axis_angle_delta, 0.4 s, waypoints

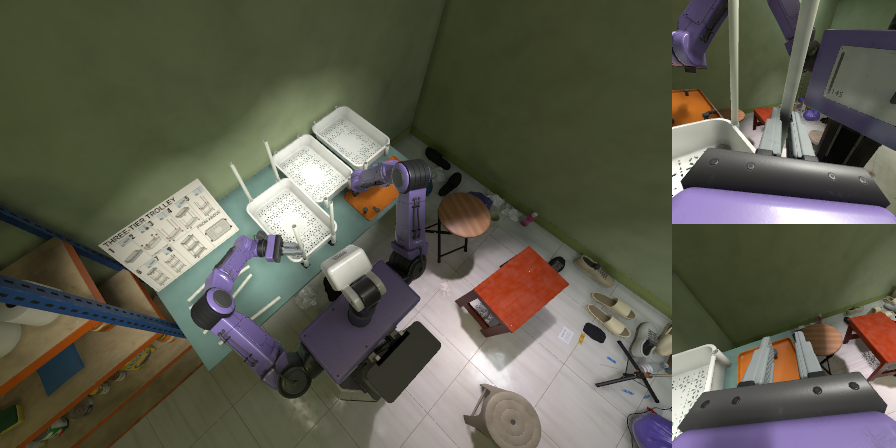R 390 -574 180, -19 -92 -34, -98 20 0, 31. L 385 -28 212, -70 -72 -1, -72 70 0, 13. Base. Camera -21 129 1259, 34 -28 -90, -67 -74 -2

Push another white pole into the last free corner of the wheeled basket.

right position: -0.1 0.0 0.0
left position: -0.1 0.1 0.8; gripper: 0.0
base: 0.0 0.0 0.0
